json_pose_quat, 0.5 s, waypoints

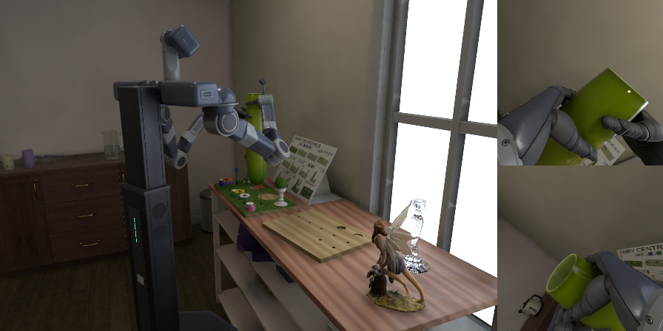R 631 117 481, 14 98 -17, 99 -14 -3, 96, tips 14 -11 123, 20 106 124, 3 100 125, -13 104 122, -28 104 102. L 624 125 419, 43 -87 -24, -90 -45 0, 96, tips 13 15 122, 20 -108 123, 3 -105 126, -14 -105 123, -28 -105 101. Base. Camera -775 -1165 638, 70 67 -25, 69 -73 -2
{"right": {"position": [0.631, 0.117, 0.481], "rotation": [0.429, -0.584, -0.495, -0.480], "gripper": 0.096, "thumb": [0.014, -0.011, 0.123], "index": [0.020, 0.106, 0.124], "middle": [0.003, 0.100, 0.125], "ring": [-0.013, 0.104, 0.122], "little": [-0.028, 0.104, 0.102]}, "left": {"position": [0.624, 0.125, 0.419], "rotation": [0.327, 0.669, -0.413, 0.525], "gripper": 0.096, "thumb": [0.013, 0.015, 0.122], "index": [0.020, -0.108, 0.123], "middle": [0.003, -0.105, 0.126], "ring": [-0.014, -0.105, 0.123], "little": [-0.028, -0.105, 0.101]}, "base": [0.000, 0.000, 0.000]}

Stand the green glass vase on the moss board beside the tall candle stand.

{"right": {"position": [0.629, 0.116, 0.469], "rotation": [0.427, -0.584, -0.498, -0.478], "gripper": 0.084, "thumb": [0.016, 0.019, 0.127], "index": [0.021, 0.095, 0.127], "middle": [0.003, 0.093, 0.126], "ring": [-0.013, 0.098, 0.123], "little": [-0.028, 0.104, 0.103]}, "left": {"position": [0.623, 0.125, 0.407], "rotation": [0.328, 0.670, -0.414, 0.522], "gripper": 0.092, "thumb": [0.016, -0.002, 0.124], "index": [0.022, -0.090, 0.128], "middle": [0.004, -0.091, 0.126], "ring": [-0.013, -0.096, 0.125]}}
